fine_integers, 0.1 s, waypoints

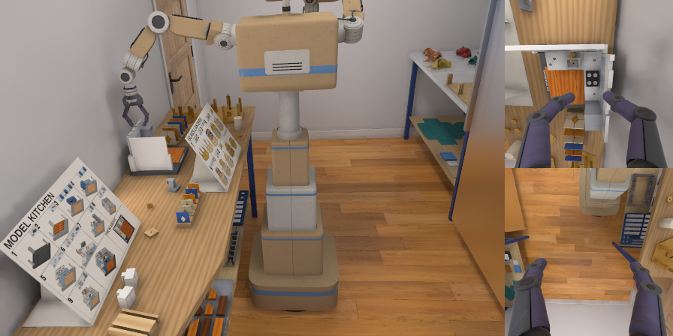R 391 -119 399, 0 0 -100, 0 100 0, 126, tips 0 -74 146, 0 74 147. L -118 717 235, 0 0 -100, -5 100 0, 43, tips 0 30 146, 0 -29 147. Base. Camera -1855 -36 959, 87 11 -49, 9 -99 -7
39090,-11947,39859,-5,-31397,42,12610,0,-7440,14612,0,7365,14673,-11837,71726,23490,-729,31397,20,4299,0,3017,14609,0,-2942,14675,0,0,0

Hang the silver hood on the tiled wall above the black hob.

39152,-11863,39832,-3,-31404,28,12610,0,-7436,14613,0,7360,14675,-12364,71296,23615,-725,31410,-68,4617,0,3200,14596,0,-3106,14683,17,3,2
